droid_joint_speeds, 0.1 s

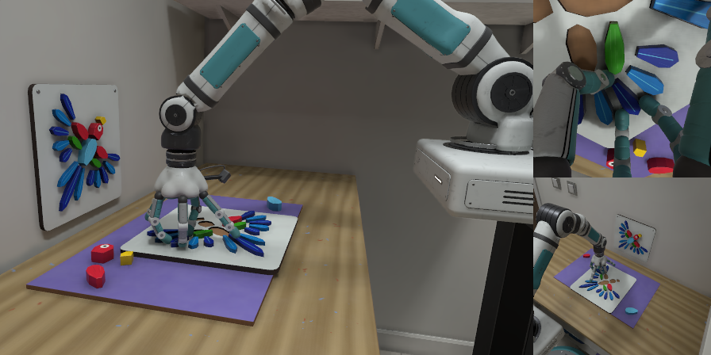R joints -7 48 91 0 41 -72, 641 75 35, 0 0 -100, 19 98 0, 40, tips 0 -27 147, 108 -36 133, 17 23 147, -17 23 147, -108 -35 133. Torso joints 689. Base. Camera 335 817 350, 17 -96 -23, -98 -18 5

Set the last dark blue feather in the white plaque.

[0.00, 0.00, 0.00, 0.00, 0.00, 0.00, 0.74, 0.000, 0.000, 0.000, 0.011, -0.002, -0.004, 0.000, 0.000, 0.000, 0.000, 0.000, 0.000, -0.011, -0.001, -0.011, 0.000, 0.000, 0.000, 0.00]
